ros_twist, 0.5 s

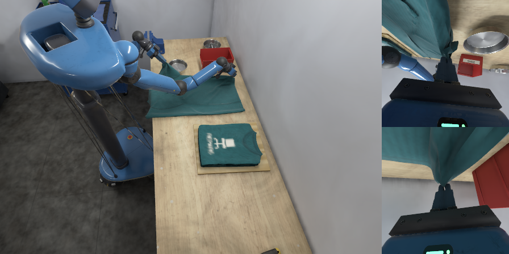R 805 -363 955, 67 -9 -74, 13 99 0, 3. L 442 -10 1047, 40 -60 -69, 78 62 -9, 2. Base. Camera -282 -1025 1991, 41 41 -81, 73 -68 3

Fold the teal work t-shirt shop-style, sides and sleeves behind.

right_twist: {linear: {x: -0.022, y: -0.034, z: 0.017}, angular: {x: 0.00, y: 0.03, z: -0.07}}
right_gripper: {position: 0.004}
left_twist: {linear: {x: -0.064, y: -0.083, z: 0.037}, angular: {x: -0.15, y: 0.07, z: 0.13}}
left_gripper: {position: 0.000}
cmd_vel: {linear: {x: 0.000, y: 0.000}, angular: {z: 0.000}}
